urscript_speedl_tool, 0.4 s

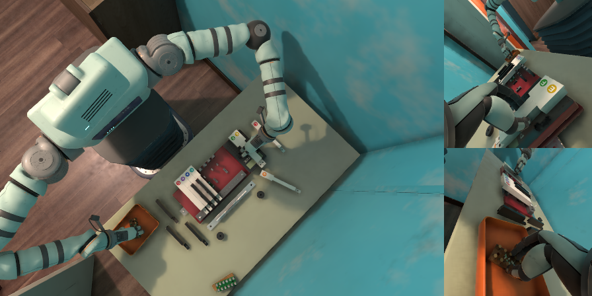R -313 1187 -159, 2 100 1, 100 -2 7, 17, tips 12 24 104, 20 52 105, 5 55 105. L 115 1150 145, -8 99 -7, 71 10 70, 21, tips 13 -23 104, 20 -56 105, 6 -56 105. Base. Camera 1208, 1 99 13, 100 -1 0

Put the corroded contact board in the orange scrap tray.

speedl(in_tool([0.028, -0.023, 0.000, 0.00, 0.00, 0.00]), a=5) # right
rq_move(250) # right
set_thumb([0.000, 0.000, 0.000]) # right
set_index([0.000, 0.000, 0.000]) # right
set_middle([0.000, 0.000, 0.000]) # right
speedl(in_tool([0.037, 0.000, 0.001, 0.00, 0.00, 0.00]), a=5) # left
rq_move(237) # left
set_thumb([0.000, 0.000, 0.000]) # left
set_index([0.000, 0.000, 0.000]) # left
set_middle([0.000, 0.000, 0.000]) # left
set_base([0.042, 0.000, 0.000])
